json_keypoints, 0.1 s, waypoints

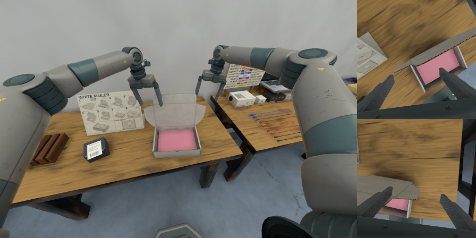R 754 -320 289, 1 16 -99, -13 -98 -16, 128. L 739 30 302, 1 -16 -99, -44 -89 14, 120. Base. Head -11 42. Camera 141 -18 704, 73 -14 -67, -19 -98 0
{"right": {"points": [752.8, -339.2, 407.8, 763.7, -247.5, 301.3, 744.4, -392.1, 277.5]}, "left": {"points": [736.9, 49.1, 420.8, 707.8, -32.5, 312.1, 769.2, 92.1, 292.7]}, "base": [0.0, 0.0, 0.000], "head": [-0.194, 0.731]}

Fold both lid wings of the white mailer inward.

{"right": {"points": [749.7, -265.5, 372.4, 761.1, -174.7, 265.1, 743.2, -319.9, 242.4]}, "left": {"points": [760.8, 32.9, 372.0, 733.2, -48.6, 262.9, 795.0, 76.0, 244.4]}, "head": [-0.184, 0.732]}
